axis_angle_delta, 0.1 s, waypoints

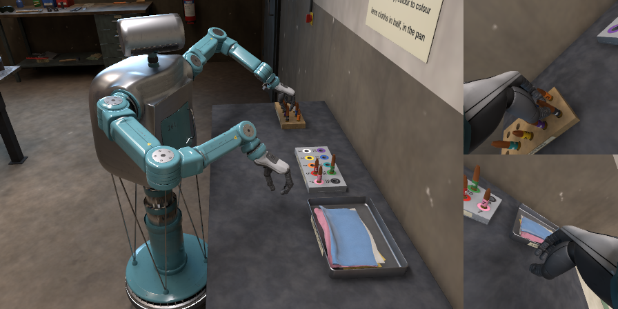R 571 -115 122, 7 0 -100, 100 0 7, 20, tips 15 29 124, 21 64 125, 4 64 125. L 417 549 94, 8 4 -100, -90 -42 -9, 2, tips 15 -34 124, 16 -57 125, 6 -45 64. Base. Camera 825 -1049 846, -35 78 -52, 92 39 -3

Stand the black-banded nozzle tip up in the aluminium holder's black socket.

right position: 0.0 -0.1 0.0; gripper: 2.1; thumb: 0.0 0.0 0.0; middle: 0.0 0.0 0.0
left position: 0.0 0.0 0.7; gripper: 0.0; thumb: 0.2 -1.5 -0.5; index: 0.2 1.4 -0.5; middle: 0.0 0.0 -0.1
base: 0.0 0.0 0.0
